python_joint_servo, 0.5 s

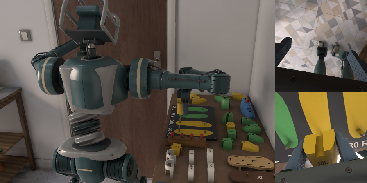R joints 84 102 -94 133 -96 82 -59, 270 -399 89, 0 -1 -100, -100 -1 0, 52. L joints 86 43 -66 92 88 -111 49, 490 229 228, 0 0 -100, 0 -100 0, 110. Torso joints 342. Base. Camera -1069 -447 716, 91 21 -36, 21 -98 -4
right.servo_j([1.474, 1.774, -1.645, 2.321, -1.678, 1.437, -1.024])
right.gripper.move(0.052)
left.servo_j([1.502, 0.745, -1.157, 1.611, 1.532, -1.939, 0.848])
left.gripper.move(0.110)
torso.move(0.342)
base.move(0.000, 0.000, 0.000)

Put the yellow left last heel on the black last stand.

right.servo_j([1.443, 1.767, -1.675, 2.316, -1.712, 1.388, -1.017])
right.gripper.move(0.039)
